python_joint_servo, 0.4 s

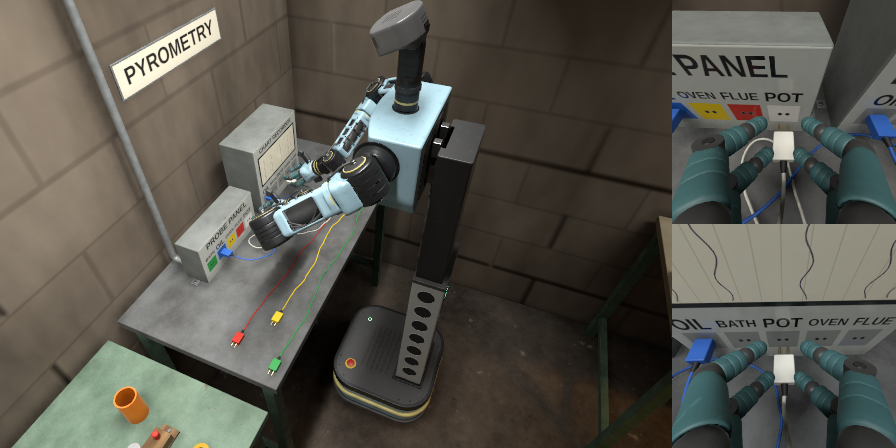R joints 57 45 -108 106 -12 -63 -161, 513 -175 938, 82 -1 -58, -1 -100 0, 33, tips 19 -25 131, 19 24 131, -19 18 131, -19 -17 131. L joints 57 26 -108 98 -6 -75 -161, 508 71 940, 82 3 -57, 3 -100 -1, 33, tips 19 25 131, 19 -25 131, -19 -18 131, -19 17 131. Torso joints 868. Base. Camera -180 979 1988, 29 -65 -70, -92 -40 -1
right.servo_j([0.991, 0.791, -1.881, 1.845, -0.208, -1.091, -2.817])
right.gripper.move(0.033)
right.move_thumb(0.019, -0.025, 0.131)
right.move_index(0.019, 0.024, 0.131)
right.move_middle(-0.019, 0.018, 0.131)
right.move_ring(-0.019, -0.017, 0.131)
left.servo_j([0.999, 0.450, -1.893, 1.714, -0.100, -1.307, -2.808])
left.gripper.move(0.033)
left.move_thumb(0.019, 0.025, 0.131)
left.move_index(0.019, -0.025, 0.131)
left.move_middle(-0.019, -0.018, 0.131)
left.move_ring(-0.019, 0.017, 0.131)
torso.move(0.868)
base.move(0.000, 0.000, 0.000)

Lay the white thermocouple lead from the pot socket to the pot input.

right.servo_j([0.988, 0.781, -1.880, 1.821, -0.210, -1.076, -2.812])
right.move_thumb(0.019, -0.024, 0.131)
right.move_middle(-0.019, -0.005, 0.121)
right.move_ring(-0.019, 0.006, 0.121)
left.servo_j([1.010, 0.457, -1.911, 1.688, -0.108, -1.247, -2.808])
left.move_thumb(0.019, 0.024, 0.132)
left.move_middle(-0.019, 0.005, 0.121)
left.move_ring(-0.019, -0.006, 0.121)
